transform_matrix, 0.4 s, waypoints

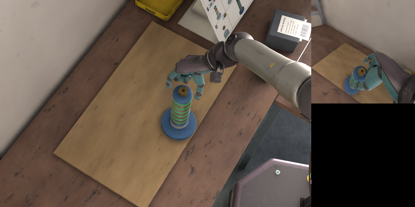R 544 -100 270, 6 32 -94, 98 -20 -1, 49, tips 15 3 125, 15 91 126, 6 43 70, -10 42 62, -22 40 55. Camera 515 515 1500, 7 -41 -91, -98 -20 1
matrix: 0.193 0.979 0.062 0.544 0.925 -0.202 0.323 -0.100 0.328 -0.005 -0.945 0.270; gripper: 0.049; thumb: 0.015 0.003 0.125; index: 0.015 0.091 0.126; middle: 0.006 0.043 0.070; ring: -0.010 0.042 0.062; little: -0.022 0.040 0.055

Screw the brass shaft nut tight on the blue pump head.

matrix: 0.204 0.979 -0.003 0.544 0.979 -0.204 0.018 -0.099 0.016 -0.007 -1.000 0.273; gripper: 0.054; thumb: 0.015 -0.001 0.124; index: 0.015 0.094 0.125; middle: 0.006 0.043 0.074; ring: -0.010 0.042 0.065; little: -0.021 0.038 0.058
